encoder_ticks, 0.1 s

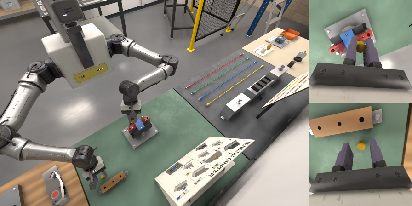R joints 87 42 -103 93 -111 63 59, 619 -235 51, 36 0 -93, 0 -100 0, 38. L joints 84 29 -77 112 -109 86 47, 515 42 196, 33 -22 -92, -55 -83 0, 18. Torso joints 341. Base. Camera 893 -89 868, -47 34 -81, 59 81 0
3043,2526,871,3107,781,2763,2716,38,3003,2382,1176,3319,813,3022,2582,18,341,0,0,2048

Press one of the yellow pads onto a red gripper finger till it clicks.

3043,2526,871,3108,781,2763,2717,38,2998,2382,1173,3320,807,3019,2583,0,341,0,0,2048
